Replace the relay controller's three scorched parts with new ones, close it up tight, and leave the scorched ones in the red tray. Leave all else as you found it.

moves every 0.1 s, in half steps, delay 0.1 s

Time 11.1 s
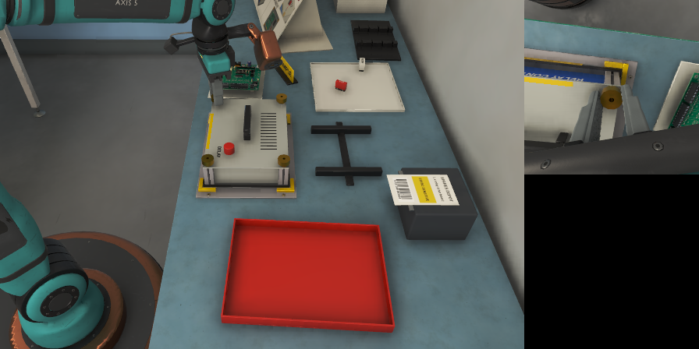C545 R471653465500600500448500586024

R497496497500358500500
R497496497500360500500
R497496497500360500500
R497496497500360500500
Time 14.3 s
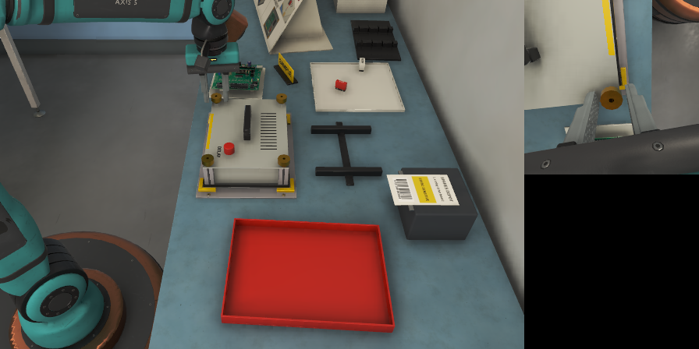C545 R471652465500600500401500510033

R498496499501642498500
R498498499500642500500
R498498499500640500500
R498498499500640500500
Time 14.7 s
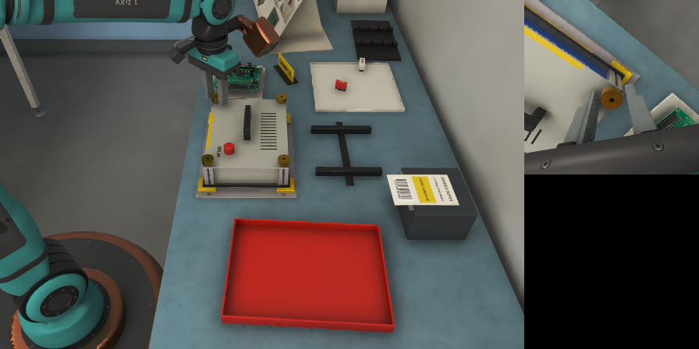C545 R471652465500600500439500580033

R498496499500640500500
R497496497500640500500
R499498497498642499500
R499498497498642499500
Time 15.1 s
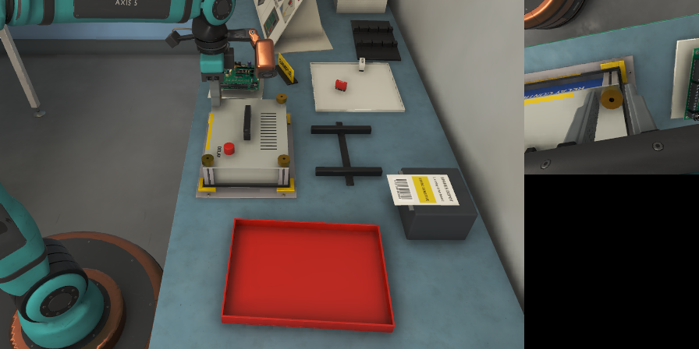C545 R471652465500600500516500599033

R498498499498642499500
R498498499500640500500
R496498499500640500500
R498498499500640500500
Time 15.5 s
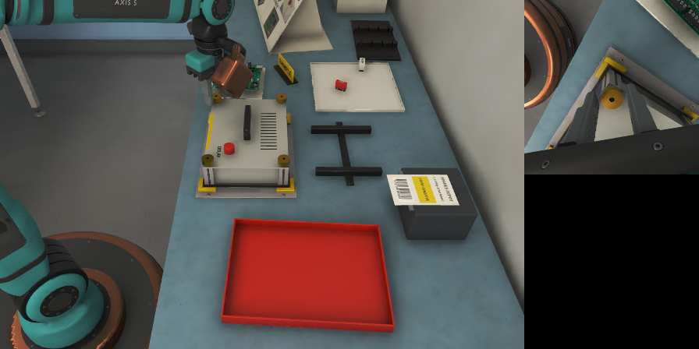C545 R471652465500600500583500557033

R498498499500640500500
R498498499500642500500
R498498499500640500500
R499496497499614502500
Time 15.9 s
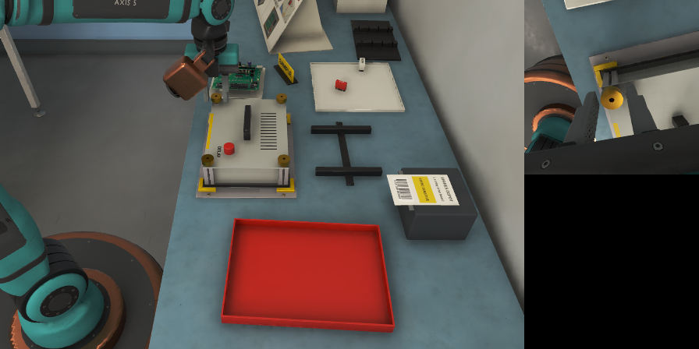C545 R471652465500600500598500479033

R499496497499568502500
hold
R498498499500506500500
hold
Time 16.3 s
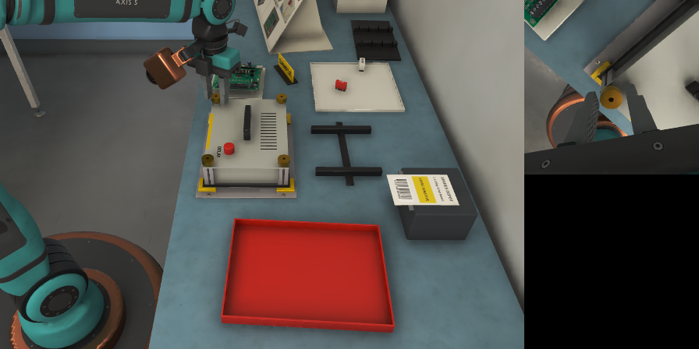C545 R471652465500600500587500451033

hold
hold
R496498499502464501468
R497498497502428501500
R497498497500390500500
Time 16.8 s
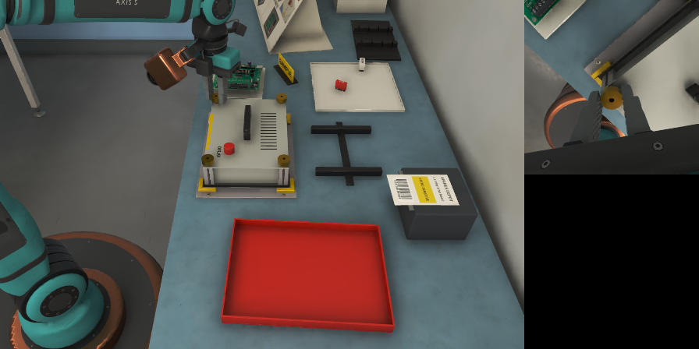C545 R471652465500600500594500465023

R497498497500372500500
R499498497500362500500
R499498497500358500500
R499498497500358500500
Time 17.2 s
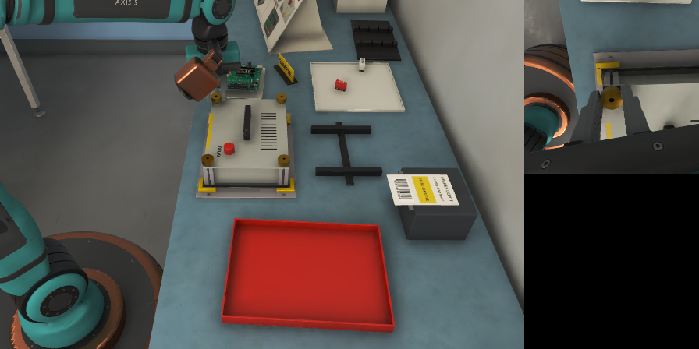C545 R471652465500600500592500538023

R499498497500358500500
R499498497500358500500
R499498497500358500500
R499496497500360500500
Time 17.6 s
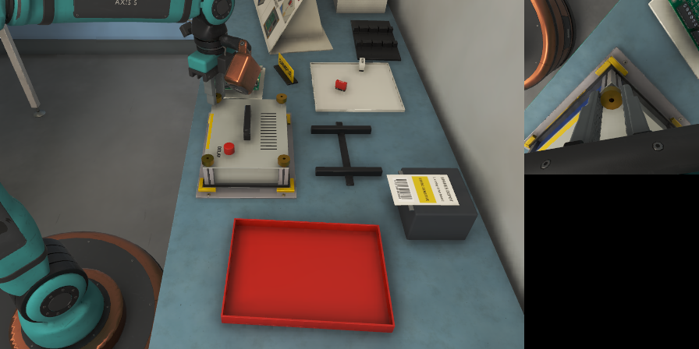C545 R471652465500600500535500593023

R499496497500360500500
R499496497500360500500
R499496497500358500500
R499496497500358500500
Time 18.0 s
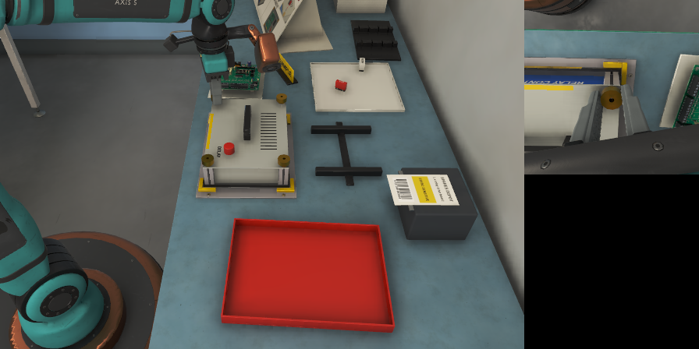C545 R471652465500600500467500594023

R499496497500358500500
R499496497500358500500
R499496497500358500500
R499496497500358500500
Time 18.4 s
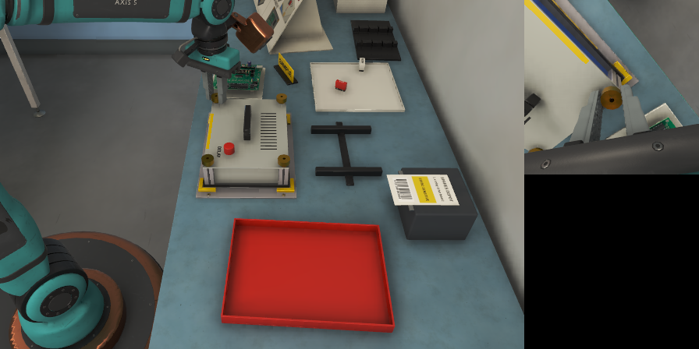C545 R471652465500600500405500531023

R498496499500360500500
R498496499500360500500
R498496499500360500500
R498496499500358500500
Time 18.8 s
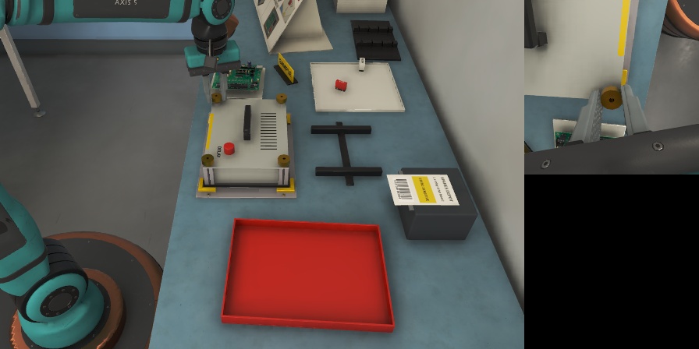C545 R471652465500600500412500452023

R499496497500358500500
R499496497500358500500
R499496497500360500500
R498496499500360500500
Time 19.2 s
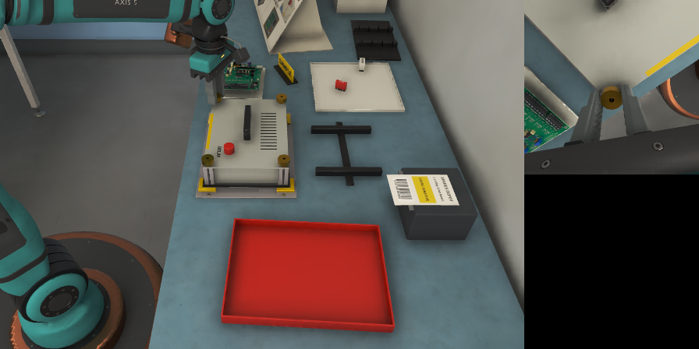C545 R471652465500600500475500403023

R498496499500360500500
R496496499500386500500
R496496499500430500500
hold
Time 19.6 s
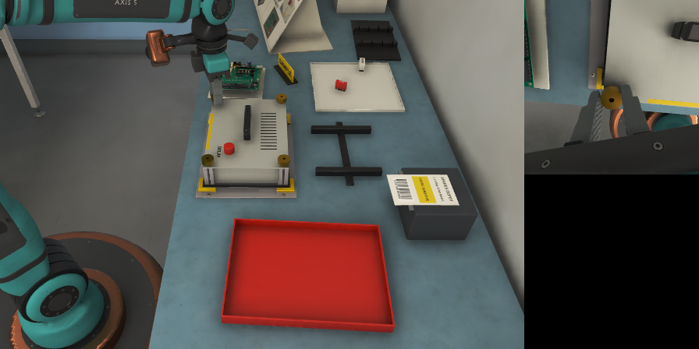C545 R471652465500600500538500407023

hold
hold
R499496497500506500510
R499496497500536500509
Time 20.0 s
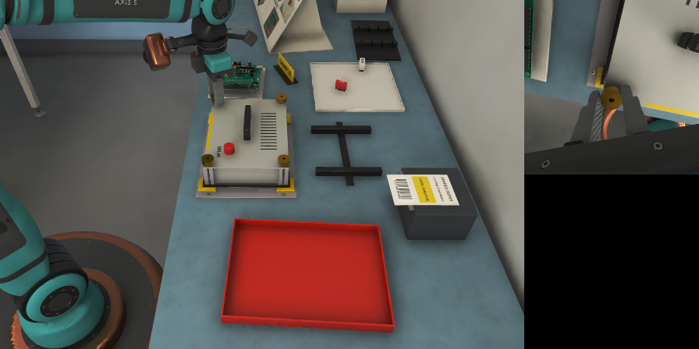C545 R471652465500600500544500410033

R499498497500572500500
R498498499500608500500
R498498499500628500500
R498498499500638500500
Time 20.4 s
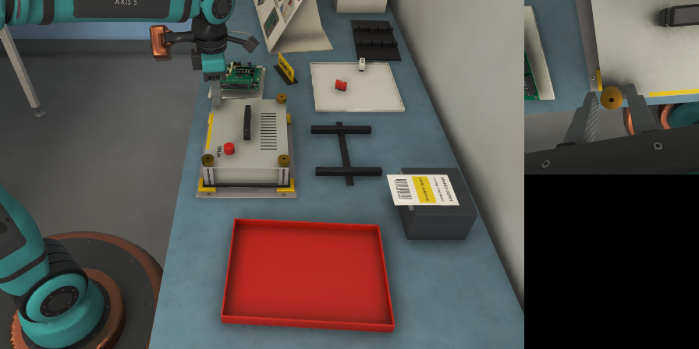C545 R471652465500600500495500400032

R499498497500640500500
R497498497501640498500
R497498497501640498500
R496498499501642498500
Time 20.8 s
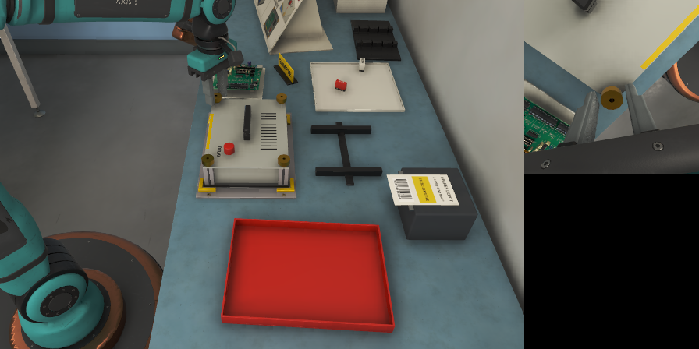C545 R471652465500600499431499427032

R498498499501642498500
R498498499500642500500
R498498499501640498500
R498498499501640498500
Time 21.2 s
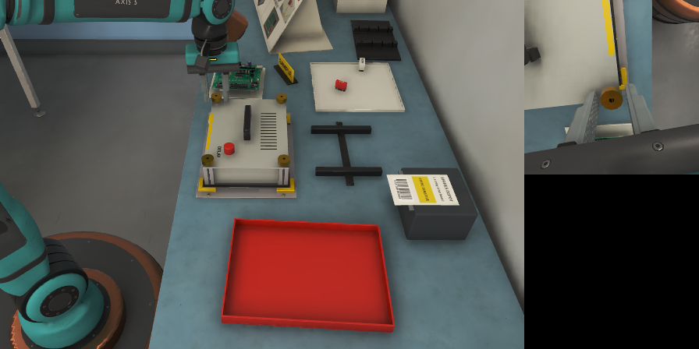C545 R471652465500600499400500501032

R498498499501640498500
R499498497500642500500
R499498497500642500500
R499498497500642500500
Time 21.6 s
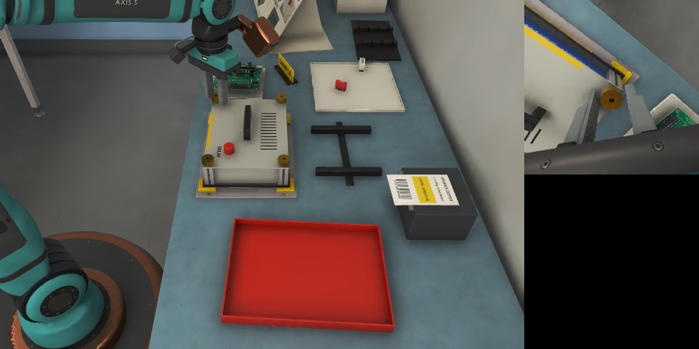C545 R471652465500600500432500573032

R496496499500640500500
R496496499498640499500
R496498499498640499500
R498498499498640499500
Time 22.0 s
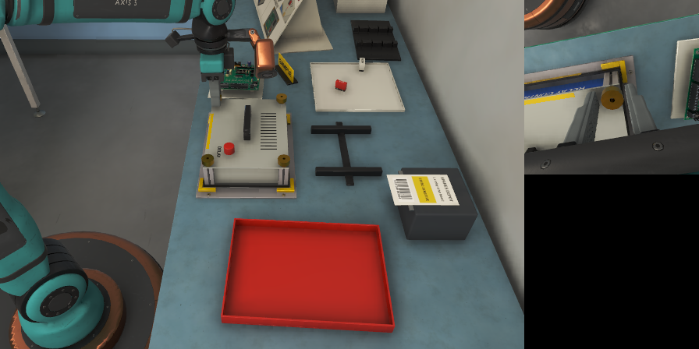C545 R471652465500600500516500599032

R498498499500642500500
R498498499500642500500
R498498499500642500500
R498498499500640500500
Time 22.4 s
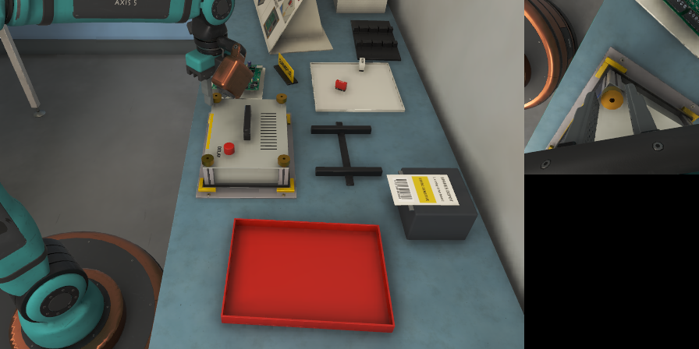C545 R471652465500600500583500556032

R499498497500640500500
R499498497500640500500
R499498497499640502500
R498498499499614502500
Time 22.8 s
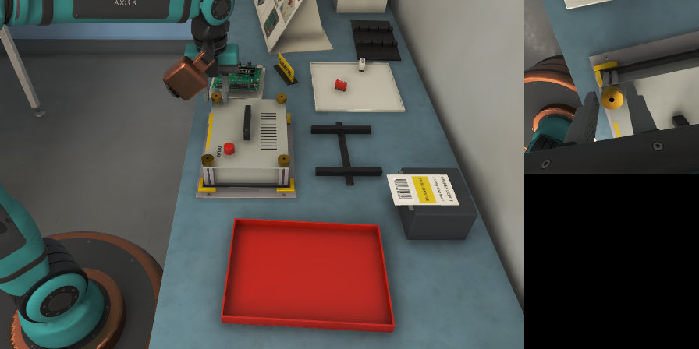C545 R471652465500600500598500479032

R498498499500570500500
hold
hold
hold
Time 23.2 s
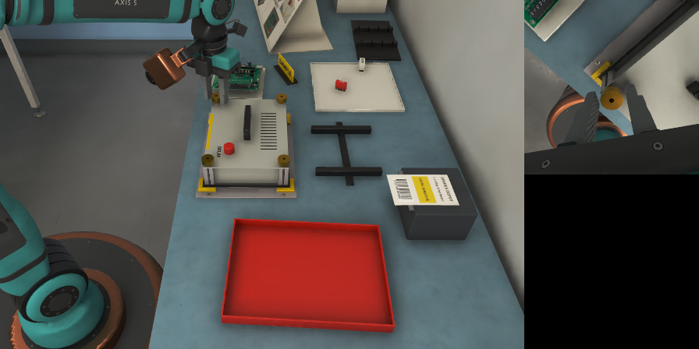C545 R471652465500600500587500450032

R498496499500494500468
R498496499500464500500
R498496499500428500500
R498496499500392500500
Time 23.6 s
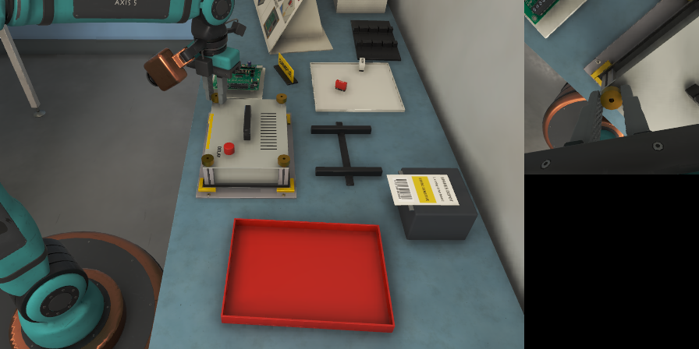C545 R471652465500600500594500465023

R498496499500372500500
R498496499500362500500
R498496499500360500500
R498496499500360500500
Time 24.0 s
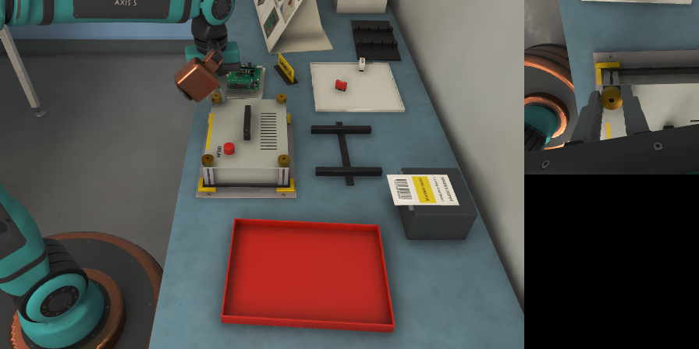C545 R471652465500600500592500539023

R498496499500360500500
R498496499500360500500
R498496499500358500500
R498496499500358500500
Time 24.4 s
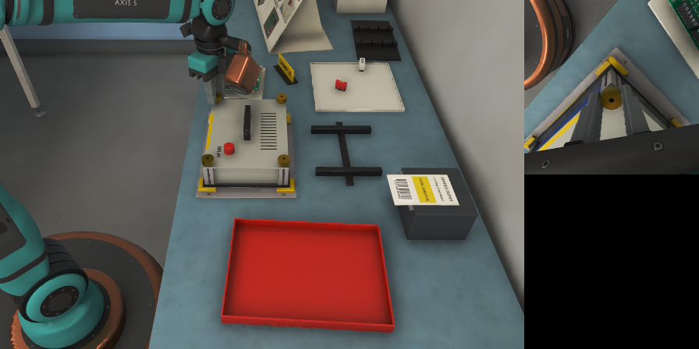C545 R471652465500600500545500589023

R498496499500358500500
R498496499500360500500
R498496499500360500500
R499496497500360500500
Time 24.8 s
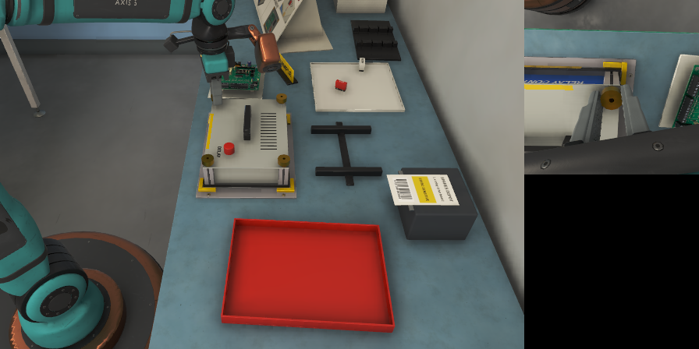C545 R471652465500600500457500590023

R499496497500358500500
R499496497500358500500
R499496497500358500500
R499496497500360500500
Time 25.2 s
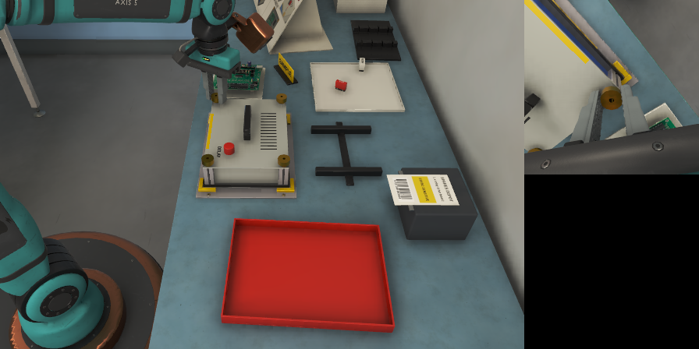C545 R471652465500600500405500531023

R499496497500360500500
R499496497501360498500
R499496497501358498500
R499496497501358498500
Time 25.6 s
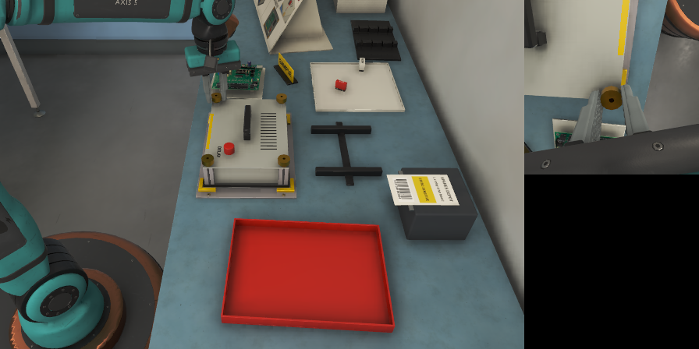C545 R471652465500600500412500452023

R499496497500358500500
R499496497500360500500
R499496497500360500500
R499496497500360500500
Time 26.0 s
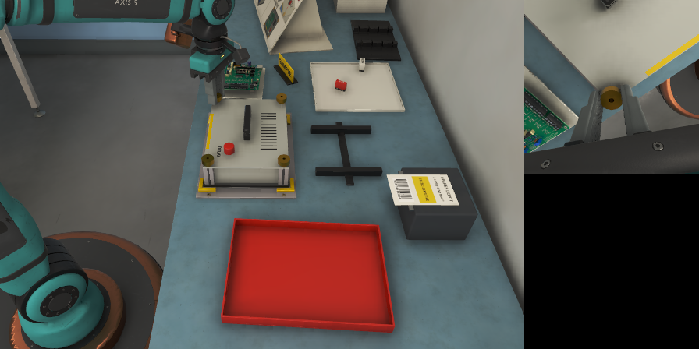C545 R471652465500600500474500403023

R499496497500358500500
R499496497500386500500
R498496499500430500500
hold
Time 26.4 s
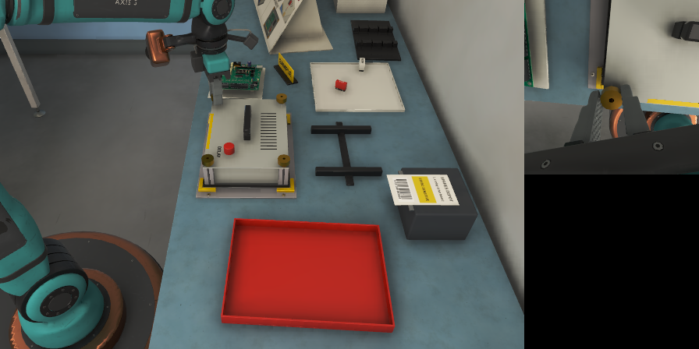C545 R471652465500600500541500409023

hold
hold
R499496497500506500510
R499496497500536500509
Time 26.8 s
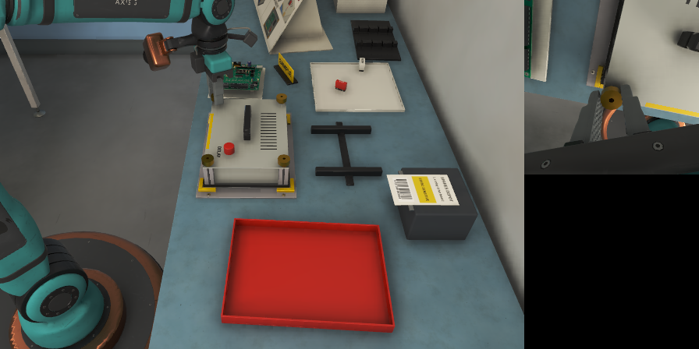C545 R471652465500600500544500410025

R499496497500572500500
R498498499500608500500
R498498499501626498500
R498498499501636498500
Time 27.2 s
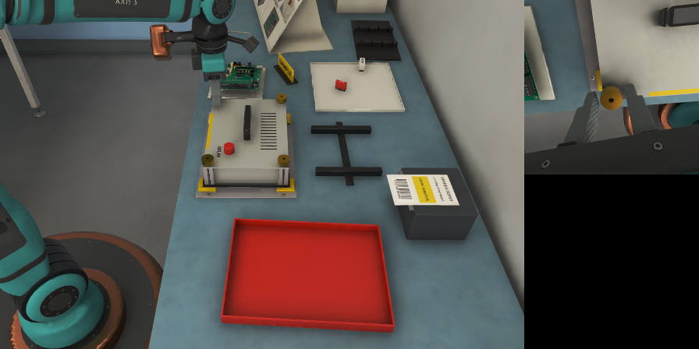C545 R471652465500600500494500400032

R499498497501640498500
R499498497502642501500
R499498497502642501500
R496496499500642500500
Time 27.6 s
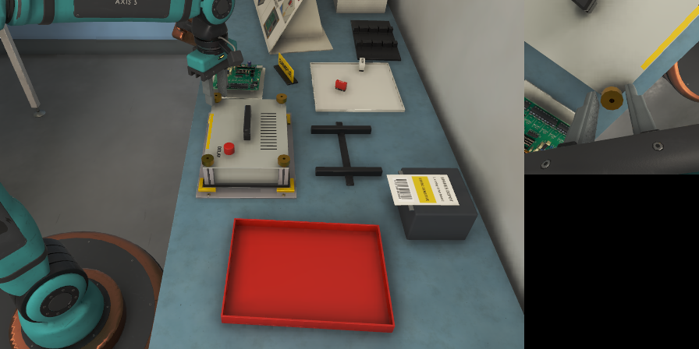C545 R471652465500600500424500435032

R496496499501640498500
R498496499501640498500
R498498499501640498500
R498498499500642500500
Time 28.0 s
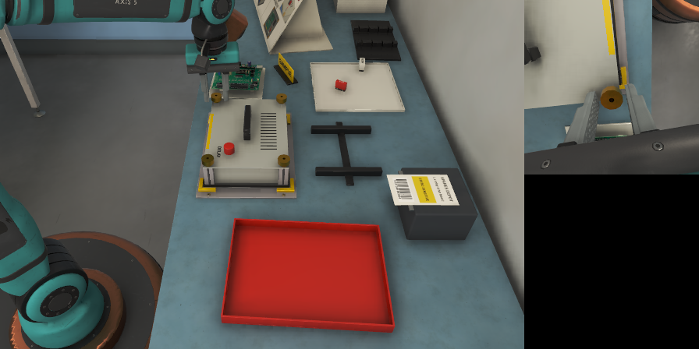C545 R471652465500600500401500510032

R498498499500642500500
R499498497500640500500
R499498497500640500500
R497498497498640499500
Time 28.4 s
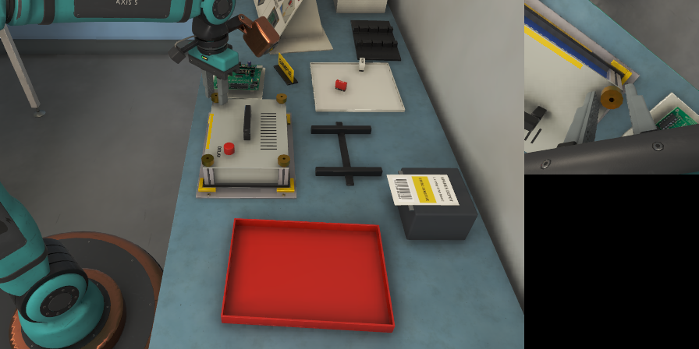C545 R471652465500600500431500573032

R496498499498642499500
R496498499498642499500
R498496499500642500500
R498496499500640500500
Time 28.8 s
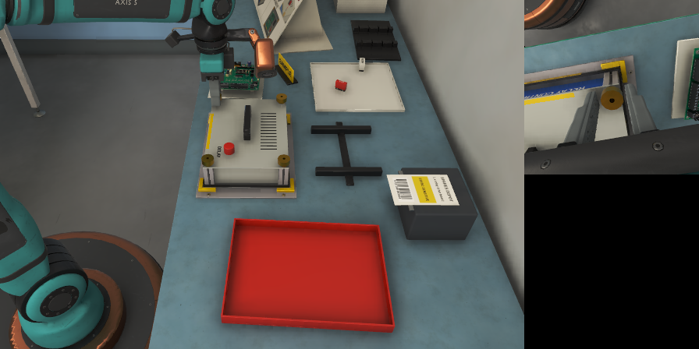C545 R471652465500600500516500599032

R498496499500640500500
R498498499498640499500
R498498499498640499500
R498498499500642500500
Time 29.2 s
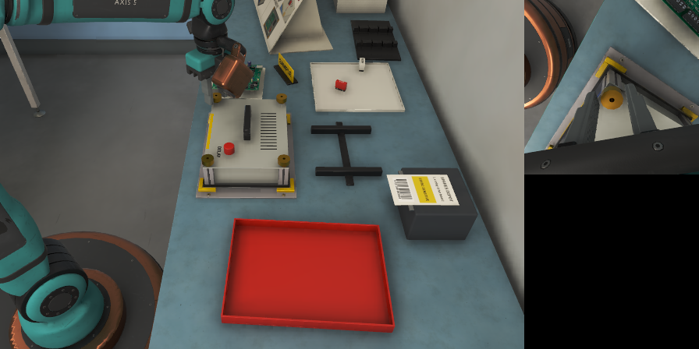C545 R471652465500600500582500557032

R498498499500642500500
R499498497500642500500
R499498497499640502500
R499498497500612500500
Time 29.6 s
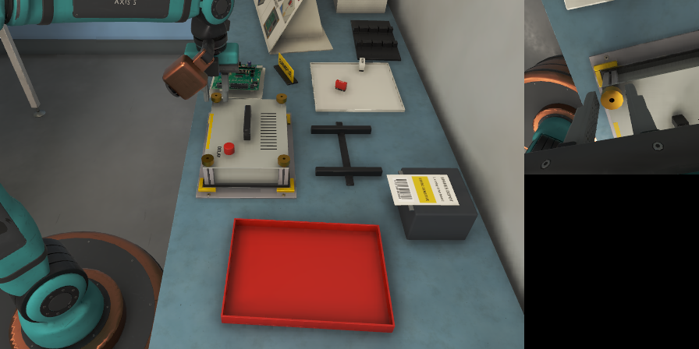C545 R471652465500600500599500489032

R498498499502568501500
hold
hold
R499496497500500500500
